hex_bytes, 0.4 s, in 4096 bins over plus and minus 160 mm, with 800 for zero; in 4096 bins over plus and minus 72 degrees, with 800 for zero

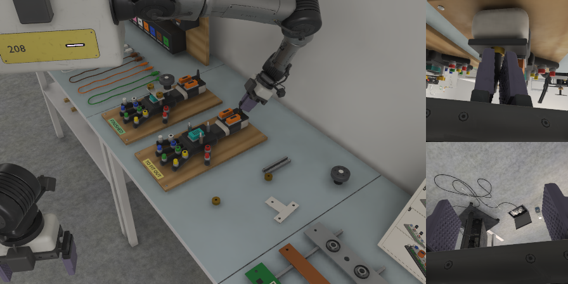R -295 622 386, 0 100 0, 99 0 12, 94. L 108 870 1158, -56 82 -13, 22 0 -98, 10. Base. Camera 958, 0 67 74, 100 1 0

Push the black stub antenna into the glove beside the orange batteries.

8008008008008008000007EF7FF7F1800800800FFF800800800
